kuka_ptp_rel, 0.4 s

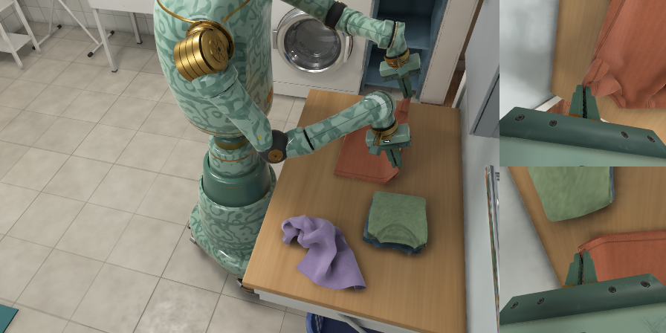R joints 33 1 -23 89 146 113 76, 554 -122 888, 39 0 -92, -92 0 -39, 4. L joints 56 22 -54 93 71 -113 -2, 562 119 955, 40 0 -92, -92 0 -40, 3. Torso joints 374. Base. Camera 438 -1022 1790, -24 64 -73, 96 28 -6

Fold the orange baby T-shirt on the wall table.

R: PTP_REL {A1 0.59, A2 -2.11, A3 2.25, A4 -5.61, A5 1.40, A6 -7.06, A7 1.24}
R: GRIP(6.5)
L: PTP_REL {A1 -0.33, A2 -1.22, A3 -0.58, A4 -4.86, A5 -4.66, A6 6.23, A7 -4.63}
L: GRIP(0.2)
